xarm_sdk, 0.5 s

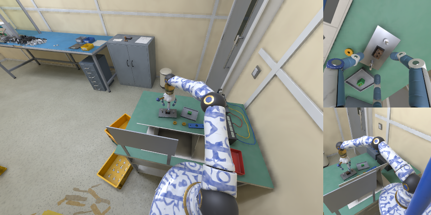R 614 232 98, -1 0 -100, 99 14 -1, 70, tips 0 -43 147, 37 21 147, -37 22 146. Base. Head 11 49. Camera 17 167 767, 65 13 -75, 20 -98 0
arm.set_servo_cartesian([613.9, 232.1, 98.1, -179.5, 0.0, 97.8])
arm.set_gripper_position(417)
arm.move_thumb(0.0, -42.9, 146.8)
arm.move_index(37.1, 21.3, 146.9)
arm.move_middle(-37.0, 21.9, 146.2)
base.move(0.0, 0.0, 0.0)
head.move(11.5, 48.6)

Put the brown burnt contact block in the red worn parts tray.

arm.set_servo_cartesian([614.1, 234.8, 93.3, -179.9, -0.1, 97.9])
arm.set_gripper_position(403)
arm.move_thumb(0.0, -40.3, 146.8)
arm.move_index(34.6, 19.8, 146.9)
arm.move_middle(-35.1, 20.4, 146.7)
base.move(0.0, -0.1, 0.0)
